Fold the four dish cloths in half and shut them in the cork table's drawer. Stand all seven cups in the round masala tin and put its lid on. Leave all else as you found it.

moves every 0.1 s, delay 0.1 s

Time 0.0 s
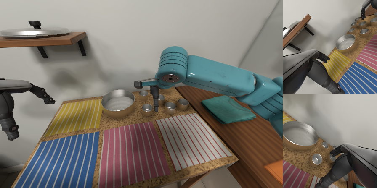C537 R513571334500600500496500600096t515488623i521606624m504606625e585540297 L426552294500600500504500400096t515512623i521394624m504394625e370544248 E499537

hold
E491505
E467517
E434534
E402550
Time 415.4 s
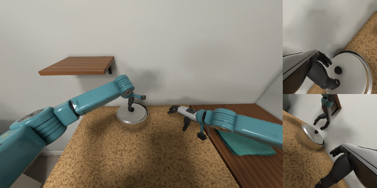C535 R548609342482595527446468578096t516488623i521606624m504607625e626559265 L483602363492600497496497400054t515487624i521419625m504418625e428561294 E497535

L501513503t500493500i500506500m500504500
L499514500501500500500t500501500i500501500m500502500e498504499
L499514499t500498500i500502500m500501500
L498514499t500502500i500499500m500502500
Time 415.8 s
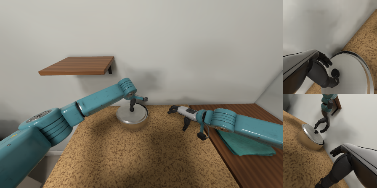C535 R548609342482595527446468578096t516488623i521606624m504607625e626559265 L484607365492600498496498400046t515482624i521423625m504420625e431563294 E497535

L498513499
L499508500
L500503500
hold
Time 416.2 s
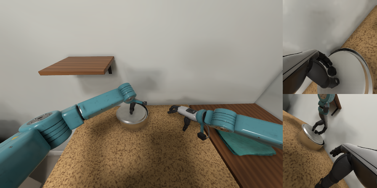C535 R548609342482595527446468578096t516488623i521606624m504607625e626559265 L483612365492600498496498400047t515484624i521422625m504422625e430565294 E497535

hold
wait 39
Lt500495500i500505500m500505500
hold
Li500505500m500505500
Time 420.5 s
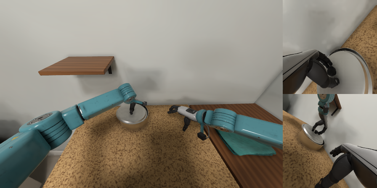C535 R548609342482595527446468578096t516488623i521606624m504607625e626559265 L484612365492600498496498400043t515482624i521424625m504424625e430565294 E497535

Lt500496500i500505500m500505500
Lt500496500i500505500m500505500
Li500505500m500505500
Lt500496500i500505500m500505500
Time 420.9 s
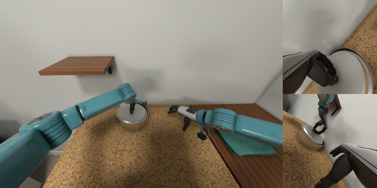C535 R548609342482595527446468578096t516488623i521606624m504607625e626559265 L484612365492600498496498400032t516477624i521431625m504431625e430565294 E497535

Lt500496500i500505500m500505500
Lt500496500i500506500m500505500
Lt499501500i500500499m500505500
Lt500495499i500504499m500501499
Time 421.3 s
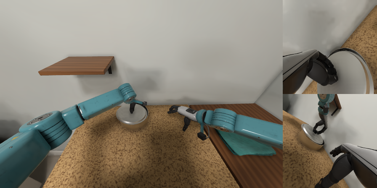C535 R548609342482595527446468578096t516488623i521606624m504607625e626559265 L484612365492600498496498400025t516475625i521435626m504435626e430565294 E497535

Lt501485496i500509497m500503498
Lt502478493i499513496m500505497
Lt501483495i499510497m500504498
Lt501483496i499511497m500505498
hold
Lt502483495i500512496
Lm500506498
Lt502482495i499513496
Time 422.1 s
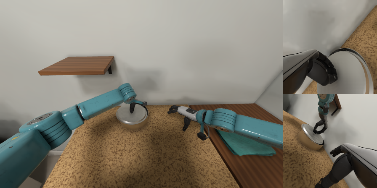C535 R548609342482595527446468578096t516488623i521606624m504607625e626559265 L484612365492600498496498400023t515473624i521435625m504436625e430565294 E497535

hold
Lt502481494
hold
Lt502480494i499514496
